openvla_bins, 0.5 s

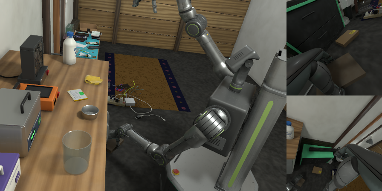R 8 -500 1406, -17 85 50, -85 -37 36, 114, tips 18 -13 147, 25 124 148, 5 125 149, -15 125 145, -33 123 122. L -233 353 1827, -11 80 58, 84 39 -38, 94, tips 17 1 148, 25 -114 150, 5 -107 149, -15 -107 145, -32 -109 129. Camera 1365, 17 -85 -50

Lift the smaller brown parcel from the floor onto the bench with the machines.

130 118 122 128 128 128 255 128 128 128 128 128 128 128 128 128 128 128 128 128 128 128 129 119 123 128 128 128 177 128 128 128 128 128 128 128 128 128 128 128 128 128 128 128
